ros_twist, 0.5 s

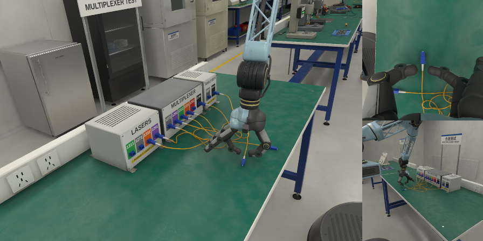R 597 190 28, 4 9 -100, 100 -3 4, 22, tips 0 -24 158, 30 125 157, 0 22 160, -30 125 156. Camera 516 1005 585, 31 -83 -46, -95 -32 -7

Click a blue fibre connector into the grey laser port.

twist: {linear: {x: 0.005, y: 0.008, z: -0.044}, angular: {x: 0.00, y: 0.00, z: 0.00}}
gripper: {position: 0.022}
thumb: {thumb_x: 0.000, thumb_y: 0.000, thumb_z: 0.000}
index: {index_x: 0.000, index_y: 0.000, index_z: 0.000}
middle: {middle_x: 0.000, middle_y: 0.000, middle_z: 0.000}
ring: {ring_x: 0.000, ring_y: 0.000, ring_z: 0.000}
